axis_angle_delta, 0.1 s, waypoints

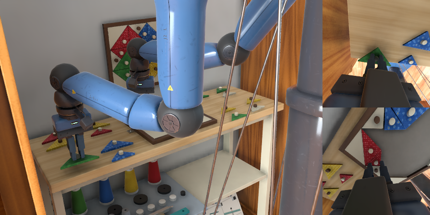R 520 78 54, 0 0 -100, -55 -83 0, 22. L 370 372 50, 7 0 -100, -5 -100 0, 12. Base. Camera -442 573 490, 80 -48 -37, -53 -85 -6

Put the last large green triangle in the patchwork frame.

right position: 0.3 -1.2 0.1; rotation: -0.26 0.69 -0.68 0.4; gripper: 3.6
left position: 0.2 -1.1 0.7; rotation: -0.38 0.35 0.86 0.2; gripper: 0.0
base: 0.0 0.0 0.0
